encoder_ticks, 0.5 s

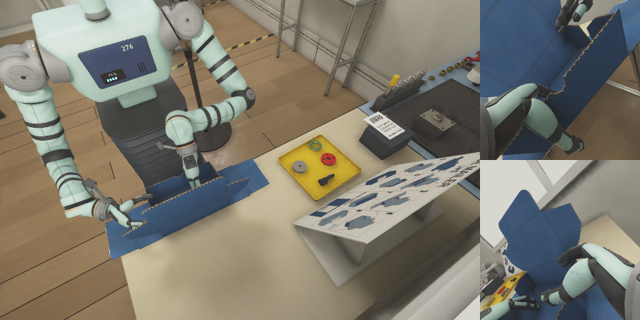R joints 13 20 -8 107 88 -48 48, 493 -91 870, 4 99 -14, 100 -5 -6, 58, tips 13 4 104, 18 75 105, 4 75 105. L joints 42 29 -53 119 47 -113 100, 433 47 794, 2 1 -100, -99 13 -1, 81, tips 13 6 103, 18 -89 104, 3 -90 105. Torso joints 208. Base. Camera 859 9 1463, -52 26 -81, 49 87 -4
2201,2272,1961,3261,3053,1499,2589,58,13,4,104,18,75,105,4,75,105,2527,2378,1443,3407,2588,759,3182,81,13,6,103,18,-89,104,3,-90,105,208,0,0,2048

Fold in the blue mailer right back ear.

2174,2233,1976,3220,3187,1514,2324,58,13,4,104,18,75,105,2,73,105,2528,2377,1447,3390,2612,767,3173,68,14,6,103,18,-89,104,3,-79,108,207,0,0,2048
